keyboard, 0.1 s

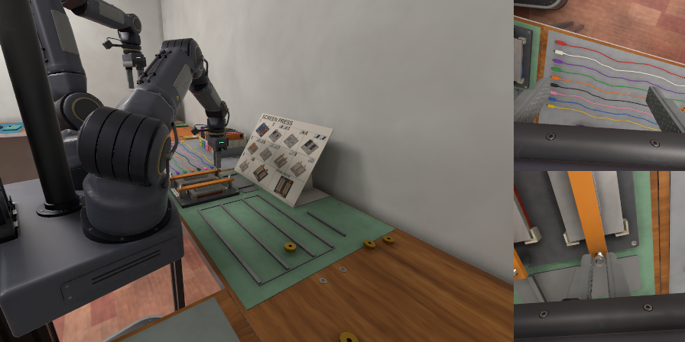R -151 335 959, 0 100 0, -45 0 89, 15. L -495 43 1059, 0 100 0, -70 0 72, 110. Base. Camera 408, 1 35 94, 100 -4 0

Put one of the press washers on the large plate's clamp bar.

R> f3 w1 x1
